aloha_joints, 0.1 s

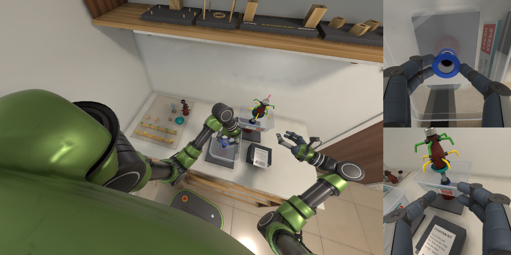R joints 26 13 103 87 -109 42, 602 -223 236, 72 61 -34, 61 -79 -12, 32, tips 0 -25 145, 12 24 147, -12 24 147. L joints -19 13 116 37 -107 129, 481 20 151, 2 2 -100, 4 -100 -2, 37, tips 0 27 145, 12 -27 147, -12 -27 147. Torso joints 567. Base. Camera 96 32 800, 48 26 -83, 48 -88 0
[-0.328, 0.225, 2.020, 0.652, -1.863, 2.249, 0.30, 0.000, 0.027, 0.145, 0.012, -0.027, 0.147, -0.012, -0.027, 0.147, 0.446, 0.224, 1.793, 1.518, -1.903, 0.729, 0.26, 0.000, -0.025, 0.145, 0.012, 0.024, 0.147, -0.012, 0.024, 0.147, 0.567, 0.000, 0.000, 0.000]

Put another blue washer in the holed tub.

[-0.329, 0.203, 1.992, 0.673, -1.844, 2.190, 0.18, 0.000, 0.016, 0.142, 0.012, -0.016, 0.144, -0.012, -0.017, 0.145, 0.446, 0.225, 1.792, 1.518, -1.903, 0.728, 0.26, 0.000, -0.025, 0.145, 0.012, 0.024, 0.147, -0.012, 0.024, 0.147, 0.567, 0.000, 0.000, 0.000]
